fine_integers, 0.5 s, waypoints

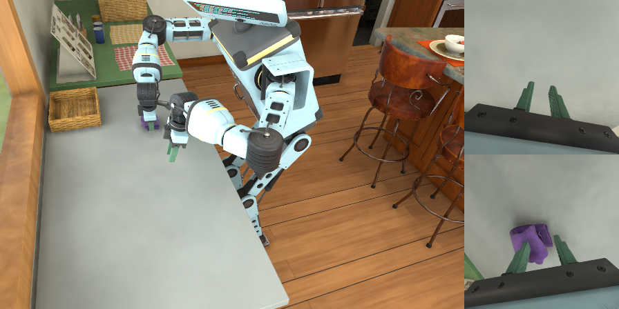R 473 -84 835, -4 -33 -94, 10 94 -34, 48. L 453 266 940, 26 -1 -97, 3 100 0, 30. Base. Camera 596 1180 1741, -28 -70 -65, -94 33 5
47305,-8436,83523,-1609,-30673,5320,4826,45339,26586,94024,396,28818,-65,2998,0,0,0

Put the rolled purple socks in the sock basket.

47256,-8213,83477,-1507,-30858,4474,4825,45347,26580,94010,396,28822,-58,2998,-6,-6,0
